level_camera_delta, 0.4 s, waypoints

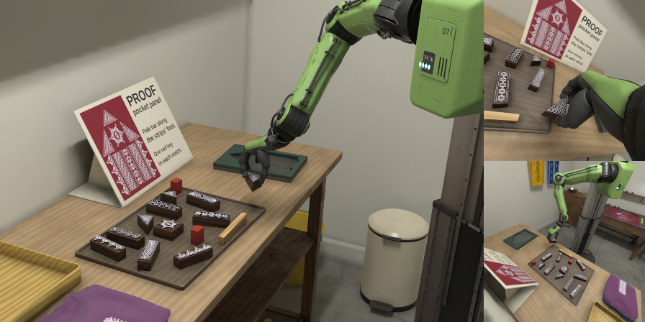R 61 743 1675, -3 100 3, -70 -5 72, 37, tips 15 22 125, 25 75 126, 6 72 125, -10 42 56. Base. Camera 854, 1 39 92, 100 -3 0

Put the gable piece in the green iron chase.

R499500499500500500485t501509499i498494499m501497499r500500501 B500500556
